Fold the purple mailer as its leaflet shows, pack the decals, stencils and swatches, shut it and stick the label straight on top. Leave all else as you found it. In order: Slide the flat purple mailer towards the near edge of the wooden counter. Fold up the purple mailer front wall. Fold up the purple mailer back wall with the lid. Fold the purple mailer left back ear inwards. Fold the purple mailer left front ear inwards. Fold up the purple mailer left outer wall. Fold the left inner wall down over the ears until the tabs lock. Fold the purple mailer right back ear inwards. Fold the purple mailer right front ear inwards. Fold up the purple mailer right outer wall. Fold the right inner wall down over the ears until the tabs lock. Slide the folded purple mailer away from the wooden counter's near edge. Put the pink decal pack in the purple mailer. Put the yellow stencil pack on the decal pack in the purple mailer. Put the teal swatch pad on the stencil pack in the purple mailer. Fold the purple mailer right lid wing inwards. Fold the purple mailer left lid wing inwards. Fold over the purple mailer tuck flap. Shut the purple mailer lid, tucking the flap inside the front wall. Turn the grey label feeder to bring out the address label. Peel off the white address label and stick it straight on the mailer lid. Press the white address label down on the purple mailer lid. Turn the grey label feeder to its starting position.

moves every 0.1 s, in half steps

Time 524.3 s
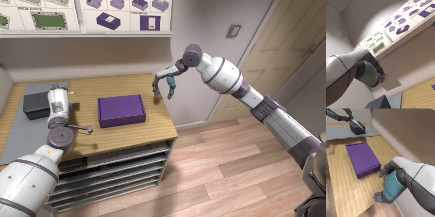C548 R521651411503595469418520553058t521519653i529597655m506597654e644631379 L413641386466549581520587456000t522451652i529435654m505434654e417625216

L606502525499506498500e505518533
L606500525500506500500e506520535
L606504523499506498500e507522541
L604502524499506498500e509524545
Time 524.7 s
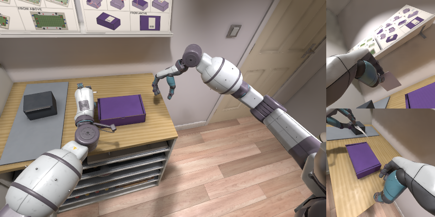C548 R521651411503595469418520553058t521519653i529597655m506597654e644631379 L434641390470549582519587455000t522451652i529435654m505434654e418629224

L606502525499506498500e511526548
L606500525499506498500e515528553
L606502525499506498500t499494498i500505499m501503500e519528555
L604502524499506498500e520530557
